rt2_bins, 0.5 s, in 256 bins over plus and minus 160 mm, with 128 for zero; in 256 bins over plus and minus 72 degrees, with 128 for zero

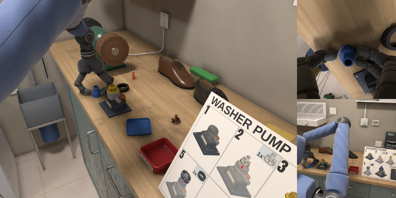R 623 222 10, 3 -2 -100, 85 -52 4, 45, tips 0 -34 158, 15 33 160, -15 33 160. Base. Camera 385 -710 559, 40 74 -53, 87 -49 -2

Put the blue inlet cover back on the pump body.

0 128 128 128 128 128 128 207 128 133 128 128 119 128 128 120 128 128 128 128
